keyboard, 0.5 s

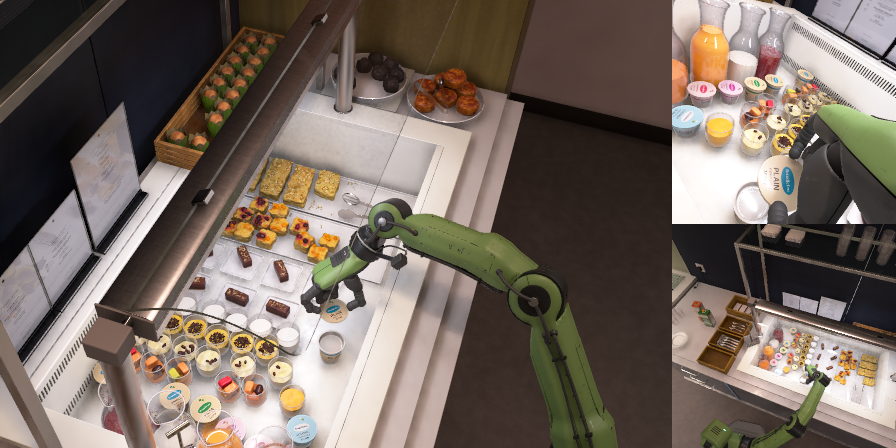R 52 1156 838, 4 98 -22, -99 0 -17, 31, tips 15 15 108, 16 79 109, 6 45 64, -10 42 58. Camera 1283, 4 73 68, 100 -5 0

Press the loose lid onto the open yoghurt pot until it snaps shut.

> d1 f41 s13 q4 l1 x15
